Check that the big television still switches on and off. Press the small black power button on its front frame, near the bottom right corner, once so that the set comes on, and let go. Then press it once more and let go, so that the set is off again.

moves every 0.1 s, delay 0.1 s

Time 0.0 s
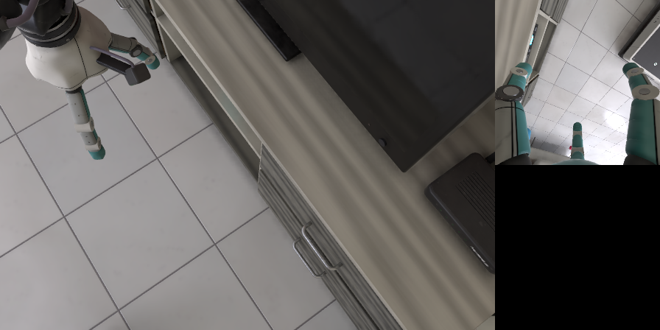C572 R450638319500600501418500443142t500418647i571541647m429541647e441576296

hold
Rt500508503i497498502m503498502
Rt500537510i482491507m517490507
Rt500568507i463482510m536479510
Rt500589489i452477507m546473507
Rt500575476i457479501m541476502
R500500500t500543479i474487499m525485499
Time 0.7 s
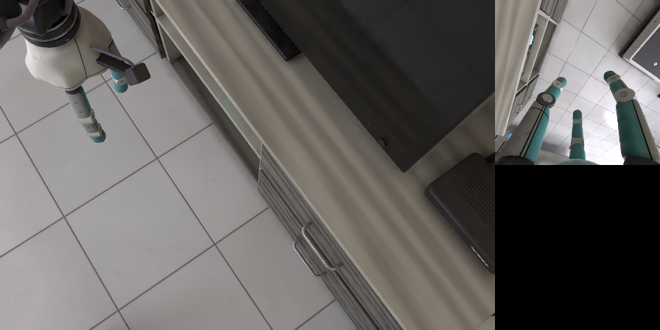C572 R450638319500600501418500443036t500502650i531522657m467519657e441576296

Ri493496499m508495499
Rt500505496i499499499m498501500
Rt500499500i493494491m505497492
Rt500481511i496494475m506497474
Rt500471515i503498459m504498458
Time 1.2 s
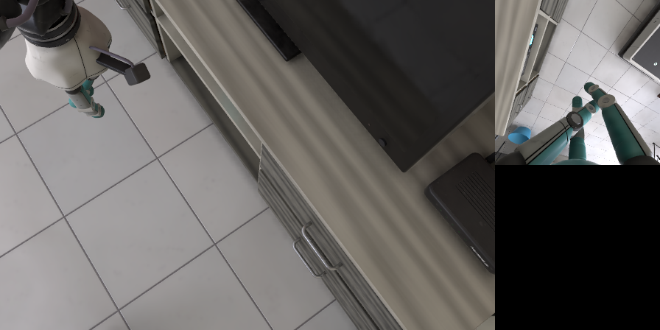C572 R450638319500600501418500443022t500529634i510509650m487507652e441576296

Rt500479509i506501466m494504463
Ri504504476
Ri502503493m497504493
Rt500495501i503502497m498502497
Rt500496501i502501498
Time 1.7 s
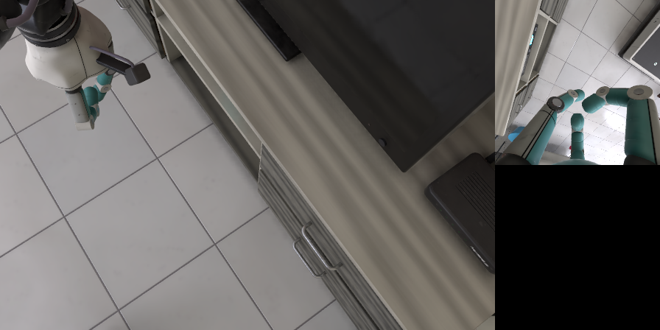C572 R450638319500600501418500443010t500504646i515509611m484509611e441576296

R503500500501504499500
R509500499502509498500
R516500498504516498500
R522499497506523497500
R529498496508530496500
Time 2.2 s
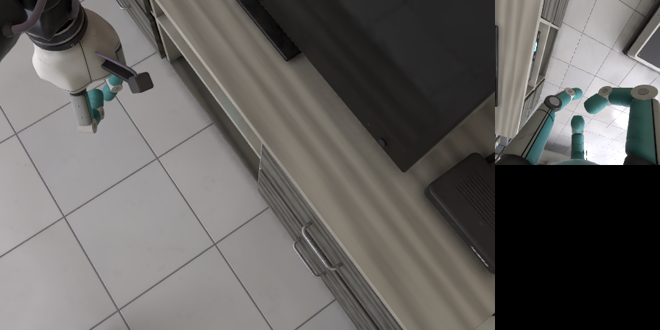C572 R455638319503600505409505459010t500500647i517510609m484510609e444576293

R535497496510536495500
R540496495512540496500
R540495495514541497500
R540493495515540497500
R540492496517540498500
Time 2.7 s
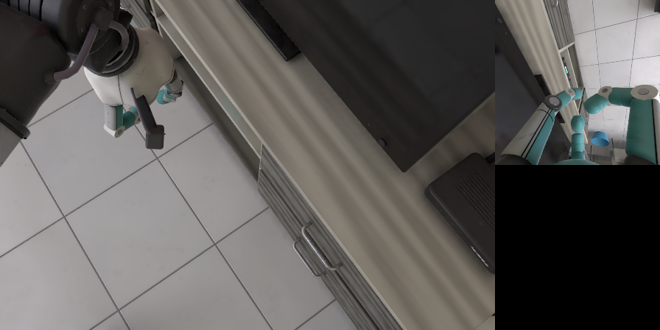C572 R475636317518597519405512529010t500500647i517510609m484510609e454576283

R541491496518540500500
R541490495519539500500
R541489495520538501500
R541488495521537502500
R542487496523536503500
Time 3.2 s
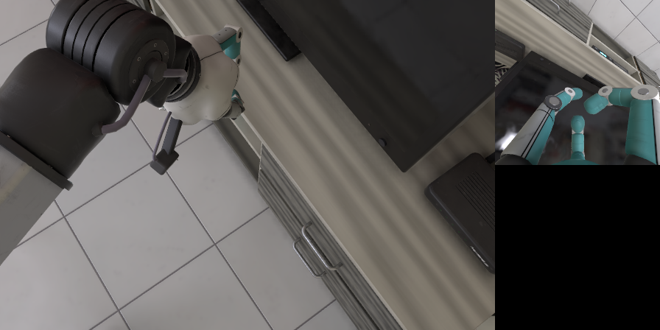C572 R498630315536588532450489586010t500500647i517510609m484510609e464576274

R542485496524536503500
R542484495525535504500
R542483496527533504500
R544481496529532505500
R543480496530531506500
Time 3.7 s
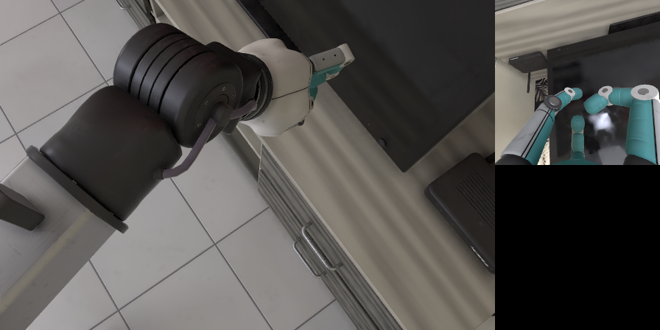C572 R522622313553574542511445583010t500500647i517510609m484510609e475576268

R540482495528527506500
R534484496524522505500
R526486497519517504500
R519489498515512503500
R512493499509507501500
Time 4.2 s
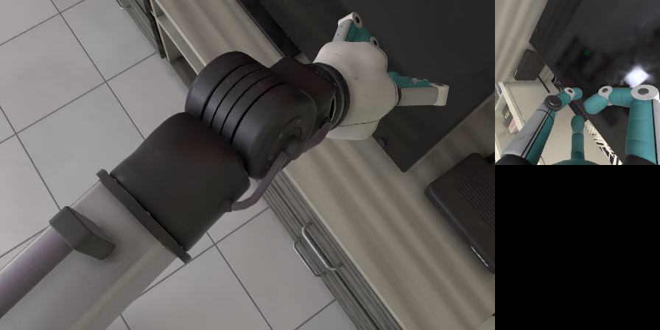C572 R541613311565560547545420540010t500500647i517510609m484510609e485576264

R505497500504503500500
hold
R499500500
hold
R499502500
R500505500
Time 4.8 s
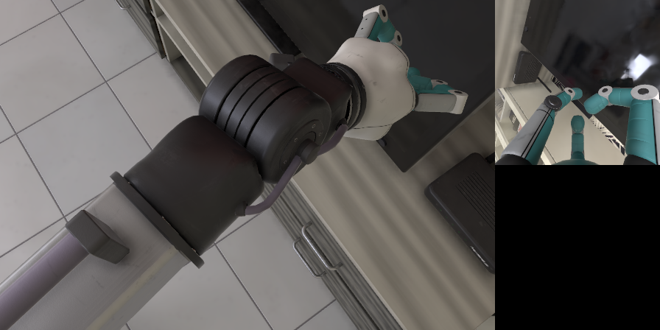C572 R543612311567558547547418533010t500500647i517510609m484510609e485576264

R500508500e500509500
R500512500e500512500
R500516500e500516500
R500520500e500519501
R500523500e500521501
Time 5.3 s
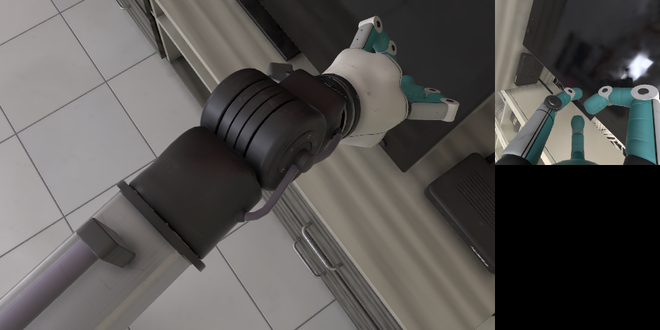C572 R543618311567558547547418533010t500500647i517510609m484510609e485584264

R500526500e501522501
R500528500e502522502
R500527500e501522501
R500526500e501522501
R500525500e500522500
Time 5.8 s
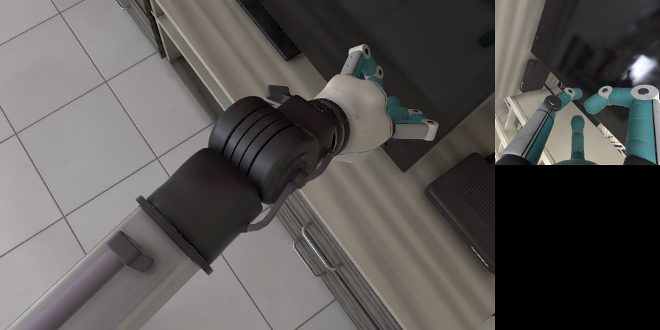C572 R543631311566559547548419534010t500500647i517510609m484510609e485596265

R500526500e500522501
R500525500e500522501
R500525500e500522500
R500525500e500522500
R500525500e500522501
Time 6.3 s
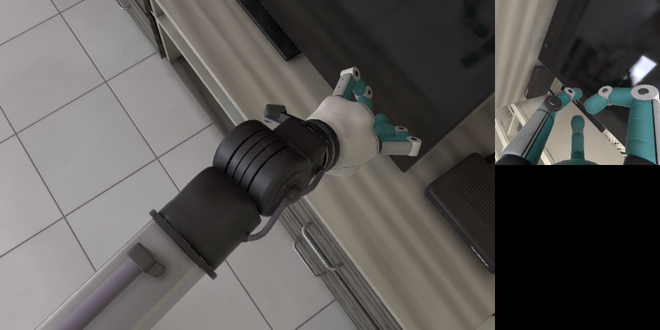C572 R543644311566559547548419534010t500500647i517510609m484510609e486609265

R500525500e500522501
R500526500e500522501
R500524500e500522500
R500524500e499522500
R500524500e500522500
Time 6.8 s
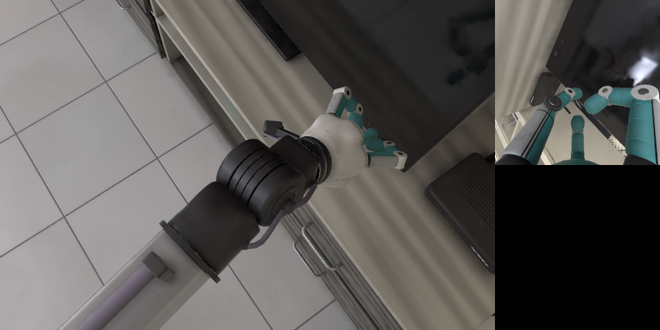C572 R543656311566559547548419534010t500500647i517510609m484510609e485621264

R500526500e500522501
R500526500e500522501
R500524500e500522500
R500524500e500522500
R499525500e500522500
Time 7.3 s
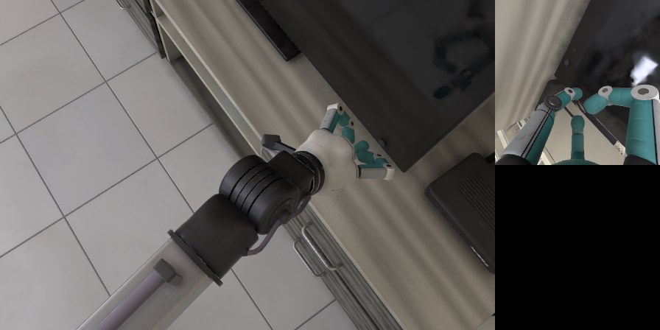C572 R543669311566559547548419534010t500500647i517510609m484510609e485634264

R500526500e500522501
R500526500e500522501
R500525500e500522500
R500524500e500522500
R500523500e499522500
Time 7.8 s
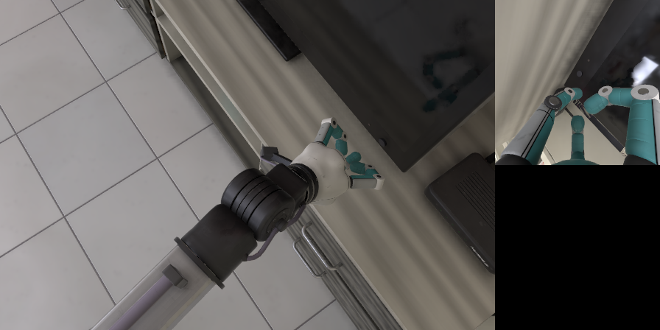C572 R543681311566559547548419534010t500500647i517510609m484510609e485646265

R500521500e498522499
R500517500e498519499
R500512500e499513499
R500506500e499507500
hold
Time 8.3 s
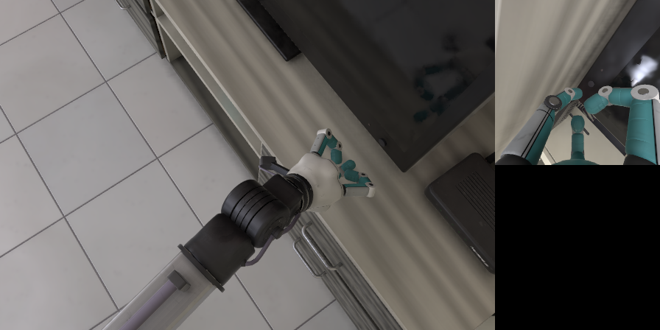C572 R543690311567558547547418533010t500500647i517510609m484510609e485655264

hold
hold
hold
R510500507
R520500515
R525501519
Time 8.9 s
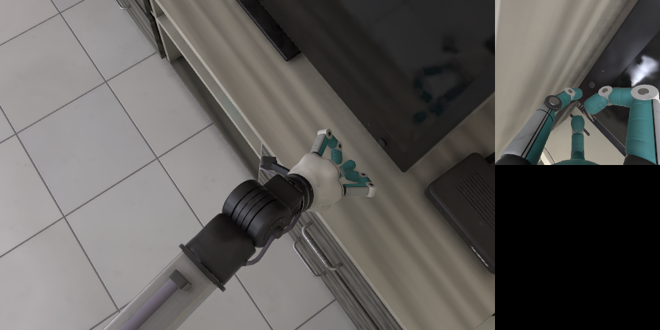C572 R546690313567558547547418533010t500500647i517510609m484510609e489655267

R523500517
R518500513
R513499509
R509500506
R507500505
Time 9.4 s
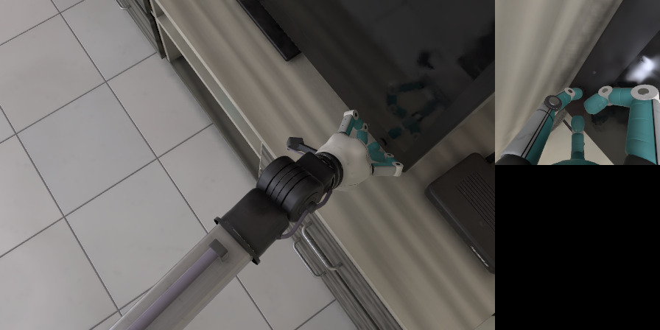C572 R556691320567558547547418533010t500500647i517510609m484510609e498655274

hold
hold
R497500498
R492500494
R489500492
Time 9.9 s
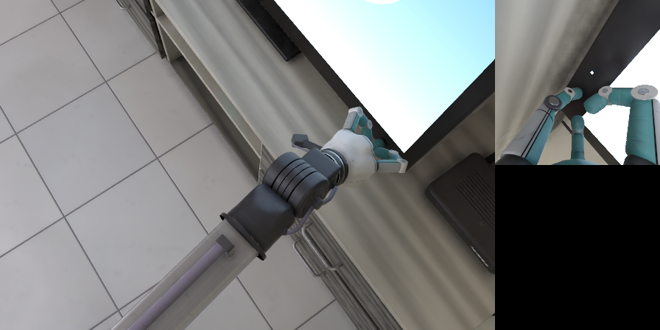C572 R556691320567558547547418533010t500500647i517510609m484510609e497655274

R488500492
R492500495
R497500498
hold
hold
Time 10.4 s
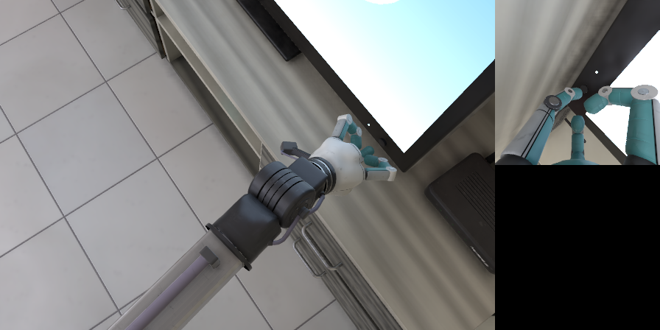C572 R552691318567558547547418533010t500500647i517510609m484510609e494655271

R506500504
R511500507
R513500509
R510500507
R506500504
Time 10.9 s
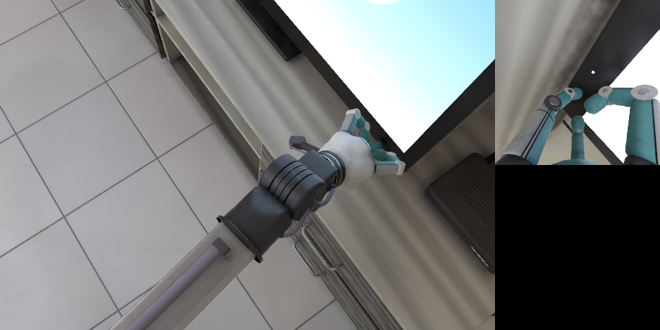C572 R556691321567558547547418533010t500500647i517510609m484510609e498655275

hold
hold
R494500496
R486500490
R477499484
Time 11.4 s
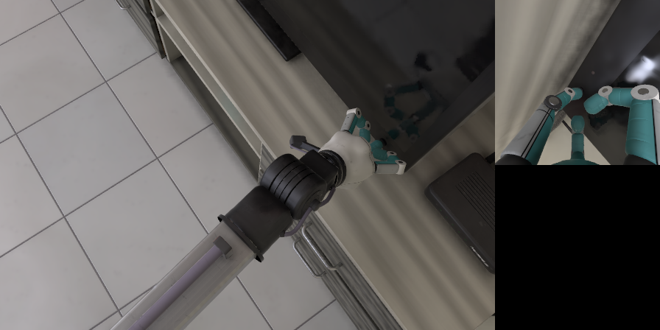C572 R554691319567558547547418533010t500500647i517510609m484510609e496655273

R470500479
R467500477
R468500478
R474500482
R481500487
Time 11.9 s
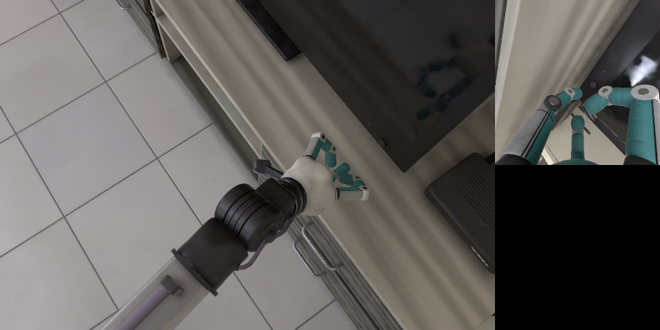C572 R538690308567557547547418533010t500500647i517510609m484510609e480655261

R490501493
hold
hold
hold
hold
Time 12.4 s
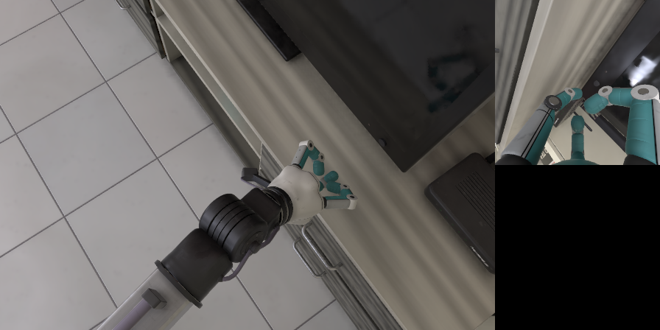C572 R535691306567558547547418533010t500500647i517510609m484510609e478655259

hold
hold
hold
hold
hold
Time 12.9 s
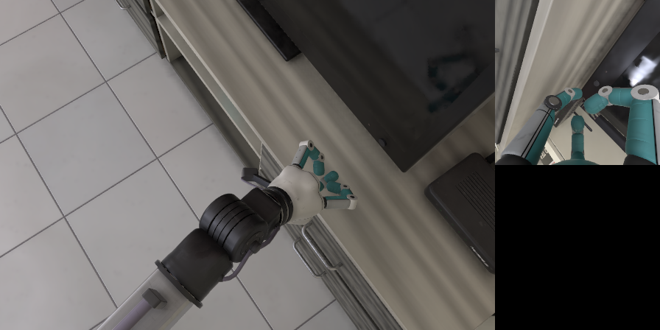C572 R535691306567558547547418533010t500500647i517510609m484510609e478655259

done
